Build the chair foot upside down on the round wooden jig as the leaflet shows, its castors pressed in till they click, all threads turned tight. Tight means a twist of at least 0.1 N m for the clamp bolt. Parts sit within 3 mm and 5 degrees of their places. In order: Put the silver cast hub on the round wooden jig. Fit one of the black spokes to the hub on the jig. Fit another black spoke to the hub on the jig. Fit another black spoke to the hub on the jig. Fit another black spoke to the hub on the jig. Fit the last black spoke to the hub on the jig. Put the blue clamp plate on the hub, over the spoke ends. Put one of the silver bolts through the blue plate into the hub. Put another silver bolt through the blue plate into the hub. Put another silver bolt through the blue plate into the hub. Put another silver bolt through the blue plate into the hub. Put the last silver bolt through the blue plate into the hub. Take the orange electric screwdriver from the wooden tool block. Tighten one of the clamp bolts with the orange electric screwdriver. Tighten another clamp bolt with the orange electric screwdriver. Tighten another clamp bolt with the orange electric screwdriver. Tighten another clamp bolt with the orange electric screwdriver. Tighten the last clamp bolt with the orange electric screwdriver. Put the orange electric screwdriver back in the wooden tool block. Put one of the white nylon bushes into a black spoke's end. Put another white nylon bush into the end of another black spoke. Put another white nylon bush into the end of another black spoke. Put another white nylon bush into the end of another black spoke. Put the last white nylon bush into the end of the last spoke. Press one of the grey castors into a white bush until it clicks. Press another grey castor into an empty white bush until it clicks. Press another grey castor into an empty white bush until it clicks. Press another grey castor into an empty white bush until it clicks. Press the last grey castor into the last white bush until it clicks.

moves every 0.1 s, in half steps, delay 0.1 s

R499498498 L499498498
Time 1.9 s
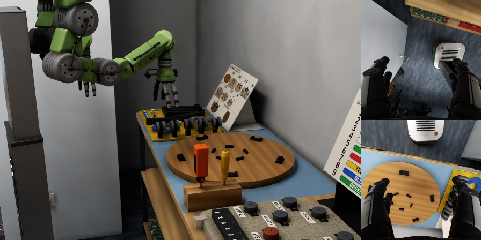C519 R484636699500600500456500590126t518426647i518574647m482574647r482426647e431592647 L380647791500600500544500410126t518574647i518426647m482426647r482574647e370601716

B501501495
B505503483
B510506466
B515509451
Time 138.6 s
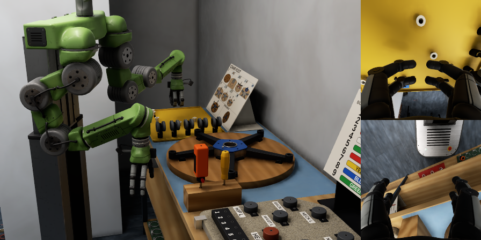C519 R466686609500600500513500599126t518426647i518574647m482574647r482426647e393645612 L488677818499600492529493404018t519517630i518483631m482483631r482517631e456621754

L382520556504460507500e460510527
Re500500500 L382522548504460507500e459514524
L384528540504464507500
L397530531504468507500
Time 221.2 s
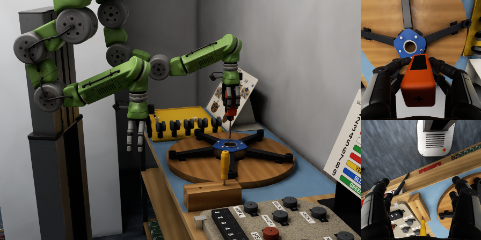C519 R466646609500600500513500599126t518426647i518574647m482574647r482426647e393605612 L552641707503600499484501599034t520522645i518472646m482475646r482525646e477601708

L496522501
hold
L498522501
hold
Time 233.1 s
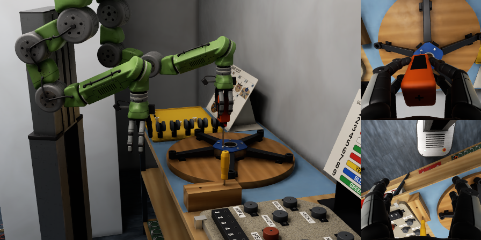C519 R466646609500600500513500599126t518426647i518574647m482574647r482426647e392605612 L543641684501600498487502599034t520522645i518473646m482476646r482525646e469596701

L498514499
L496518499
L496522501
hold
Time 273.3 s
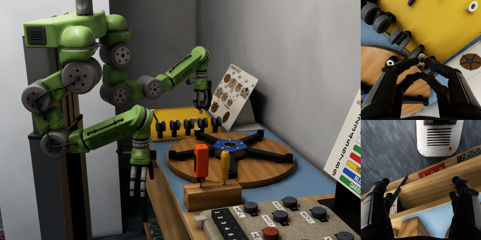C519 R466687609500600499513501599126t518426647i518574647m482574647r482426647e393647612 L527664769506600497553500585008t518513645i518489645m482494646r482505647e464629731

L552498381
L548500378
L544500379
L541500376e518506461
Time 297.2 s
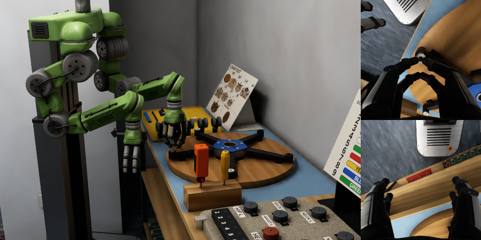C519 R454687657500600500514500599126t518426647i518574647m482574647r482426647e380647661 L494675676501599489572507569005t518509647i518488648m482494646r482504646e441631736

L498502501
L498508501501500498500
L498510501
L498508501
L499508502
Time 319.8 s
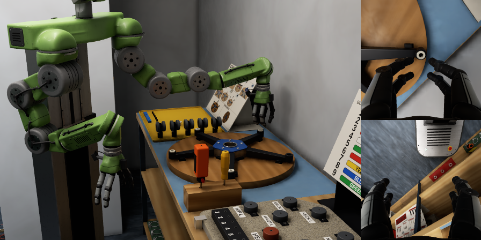C519 R444687593500600500547501588126t518426647i518574647m482574647r482426647e376647622 L594671740506600500564496577030t518523647i518477647m482477646r482523647e516616718

L489496526 B509490500
L489496528 B510489500
L490498530 B510488499
L490498530500500500500 B511488499
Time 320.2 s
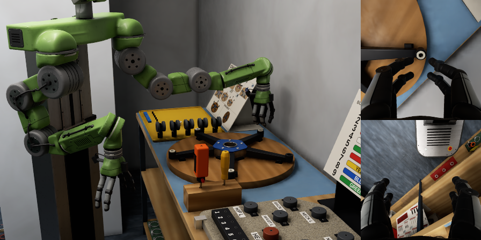C519 R446687587500600500547501588126t518426647i518574647m482574647r482426647e378647616 L594671740506600500564496577030t518523647i518477647m482477646r482523647e517616716

L490496530 B511488500
L489498532 B511488500
L488498532 B511487500
L488496532 B511487500
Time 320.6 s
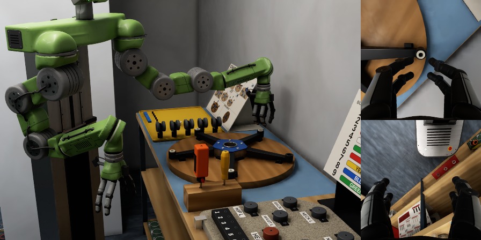C519 R447687580500600500547501588126t518426647i518574647m482574647r482426647e379647609 L594671740506600500564496576030t518523647i518477647m482477646r482523647e518615712

L489496532 B511487500
L489496532 B511488500
L490498530 B511488500
L490498530 B511488500
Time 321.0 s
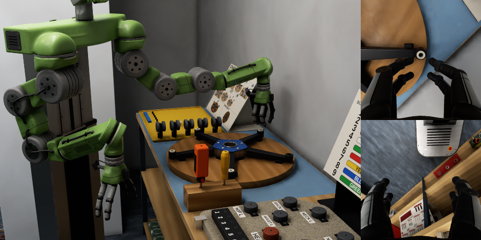C519 R449687572500600500547500588126t518426647i518574647m482574647r482426647e381647600 L594671740506600500564496576030t518523647i518477647m482477646r482523647e520614708

L488498530 B511488500
L489498526 B510489500
L491496527 B509490500
L491498525 B509490500
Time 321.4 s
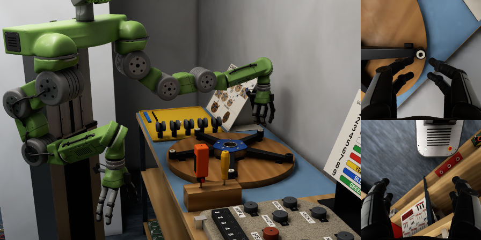C519 R451687566500600500547500588126t518426647i518574647m482574647r482426647e383647596 L594671739506600500564496576030t518523647i518477647m482477646r482523647e521614706

L491498525 B509491500
L491498520 B508492499
L491498518 B506492499
L494498517 B505493500
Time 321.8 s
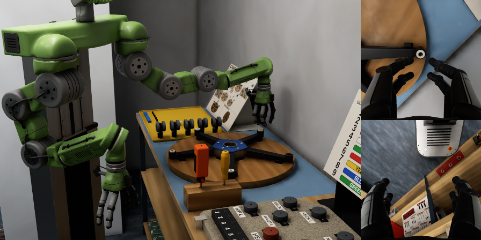C519 R452687561500600500547501588126t518426647i518574647m482574647r482426647e384647589 L594671739506600500564496576030t518523647i518477647m482477646r482523647e522612703

L492496514 B505494500
L493496511 B505495500
L496498509 B504496500
L497498505
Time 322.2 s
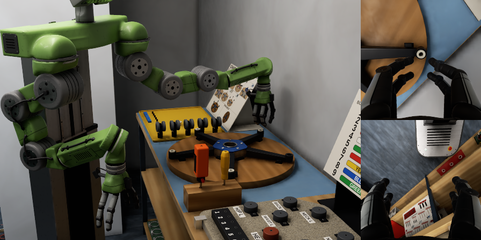C519 R453687558500600500547501588126t518426647i518574647m482574647r482426647e385647587 L594671739506600500564496576030t518523647i518477647m482477646r482523647e523612701

L497498503 B501499500
hold
L496496501
hold
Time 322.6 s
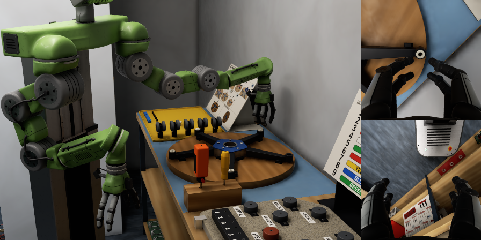C519 R453687558500600500547501588126t518426647i518574647m482574647r482426647e385647586 L594671740506600500564496576030t518523647i518477647m482477646r482523647e523611701

hold
L496496501
L483488508
L466482518500498500500
L446482531
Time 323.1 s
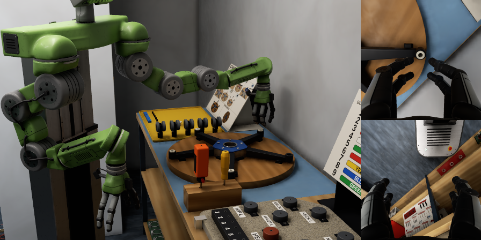C519 R453687557500600500547501588126t518426647i518574647m482574647r482426647e385647586 L593670740506600500564496576030t518523647i518477647m482477646r482523647e522612702

L429484543498498499500
L414490554498496499500
L401496561498494501500
L396500566498494501500
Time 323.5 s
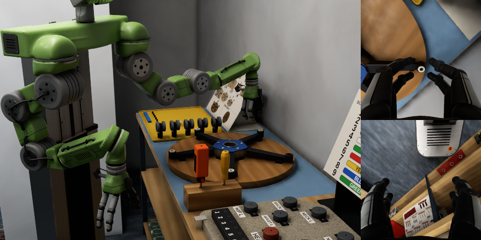C519 R453687558500600500547501588126t518426647i518574647m482574647r482426647e385647586 L577667751507600500562496578030t518523647i518477647m482477646r482523647e510617706

L394500567
L394504567498496501500
L394504567498494501500
L394506567
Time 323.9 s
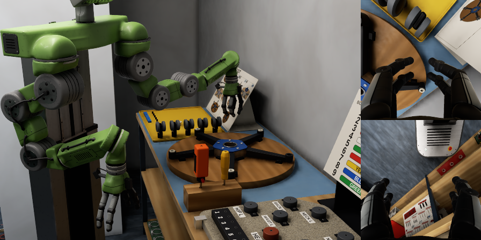C519 R453687558500600500547501588126t518426647i518574647m482574647r482426647e385647586 L557668764507600499560497580030t518523647i518477647m482477646r482523647e501620710

L394510565499496502500
L394512565499494502500
L396514566500494500500
L398516566500496500500
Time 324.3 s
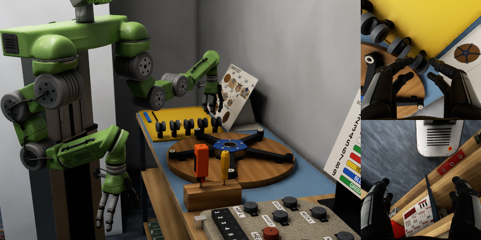C519 R453687558500600500547501588126t518426647i518574647m482574647r482426647e385647586 L535670779506600498557498582030t518523647i518477647m482477646r482523647e490622717

L396522566498496501500
L401526563499494502500
L406530558500494500500
L421534550
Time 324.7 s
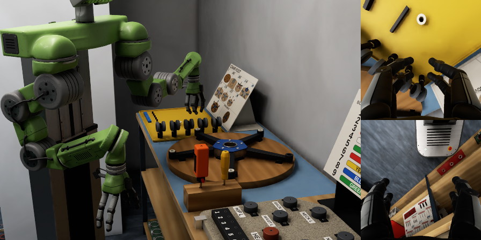C519 R453687558500600500547500588126t518426647i518574647m482574647r482426647e385647586 L513675794506600496554500584030t518523647i518477647m482477646r482523647e481622725

L438538540502498501500
L461540523
L481536509502498501500
L493522502
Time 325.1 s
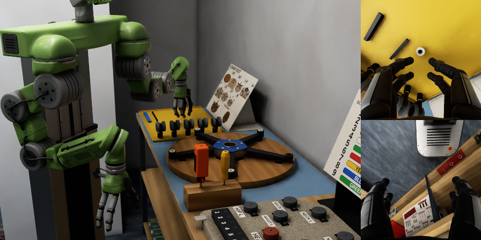C519 R453687558500600500547500588126t518426647i518574647m482574647r482426647e385647586 L500684803506600496552500585030t518523647i518477647m482477646r482523647e475624731

hold
hold
hold
hold
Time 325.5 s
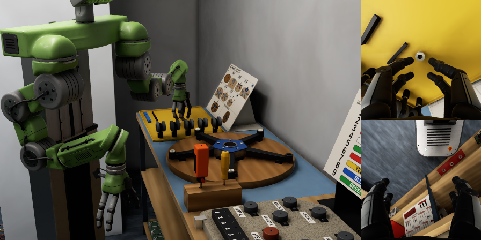C519 R453687558500600500547501588126t518426647i518574647m482574647r482426647e385647586 L499687804506600496551500586030t518523647i518477647m482477646r482523647e475625732

hold
L503498497
hold
hold
hold
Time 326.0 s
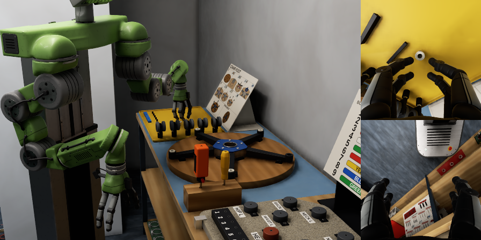C519 R453687558500600499547501588126t518426647i518574647m482574647r482426647e385647586 L499687804506600496551500586030t518523647i518477647m482477646r482523647e475625731

L497508497e500494500
Re500496500 L495516495e499502498
L495516495
L497514497
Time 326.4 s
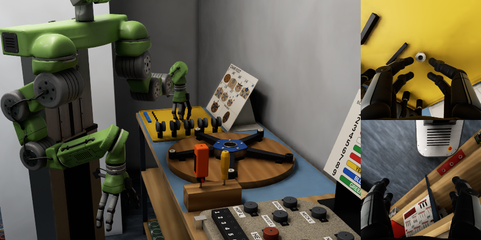C519 R453687558500600500547501588126t518426647i518574647m482574647r482426647e385647586 L499689803506600496551500586030t518523647i518477647m482477646r482523647e474625731

hold
L501502498
L501498498
hold
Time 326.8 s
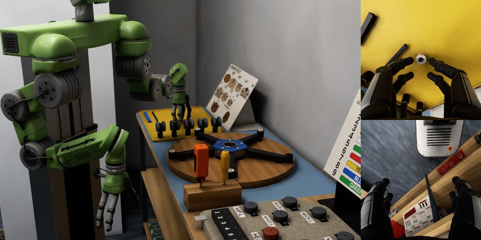C519 R453687558500600499547501588126t518426647i518574647m482574647r482426647e385647586 L498691803506600496551500586030t518523647i518477647m482477646r482523647e474626731

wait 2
Lt500495500i500505500m500505500r500495500
L501500498
Lt500495500i500505500m500505500r500494500
Lt500495500i500505500m500505500r500494500
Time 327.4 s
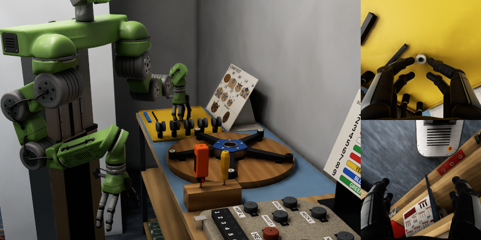C519 R453687558500600499547501588126t518426647i518574647m482574647r482426647e385647586 L498691803506600496551500586023t518519647i518480647m482480647r482520647e474626731

L499498498t500495500i500505500m500505500r500494500
Lt500495500i500506500m500505500r500494500
Lt501500500i500500499m500505500r500494500
Li500500499m500505500r500494499
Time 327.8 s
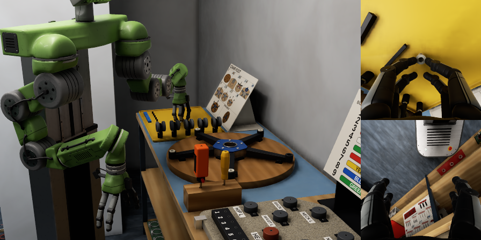C519 R453687558500600500547501588126t518426647i518574647m482574647r482426647e385647586 L498691803506600496551500586014t518515647i518484647m482486647r482513647e474626731

Lm500505500r500494499
Lm500505500r500495500
Lm500505500
Lt500497499i500503499m500503499r500498499
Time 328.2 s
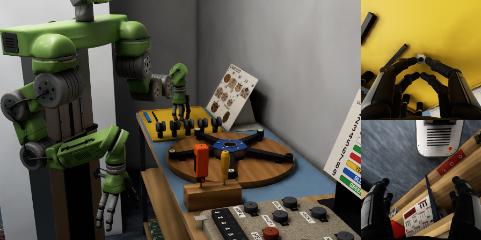C519 R453687558500600499547501588126t518426647i518574647m482574647r482426647e385647586 L498691803506600496551500586015t519516647i518484646m482492647r482506647e474626731

Lt500493498i500509497m500508496r500492496
hold
Lt500494498i500509498m500509496r500491496
Lt500494498i500509497m500510495r500490495
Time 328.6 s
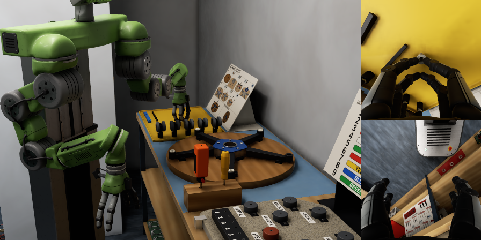C519 R453687558500600500547501588126t518426647i518574647m482574647r482426647e385647586 L498690803506600496551500586008t519512646i518488645m482493646r482505646e474626731

Lt500493497i500510496m500511494r500488494
Li500512495m500513494r500487494
Lt500492496i500513494m500514493r500486493
Lt500491496i500514494m500515493r500485493
L501500498t499490496i500516493m500516492r500484492
L501498498t499489495i500517492m500517491r500483491
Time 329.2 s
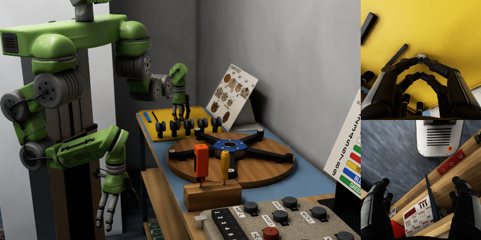C519 R453687558500600500547501588126t518426647i518574647m482574647r482426647e385647586 L498690803506600496551500586008t519511646i518487646m482494646r482504646e474626731

L501494498i500518492m500518491r500482491
L501486498
L501478498
L499468496
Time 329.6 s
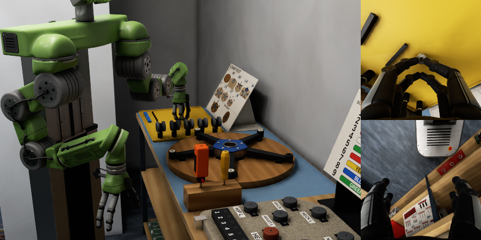C519 R453687558500600499547501588126t518426647i518574647m482574647r482426647e385647586 L499689803506600496551500586008t518512646i518488646m482494646r482504646e474625731

L502458494
L512446485
L527438468
L543440445
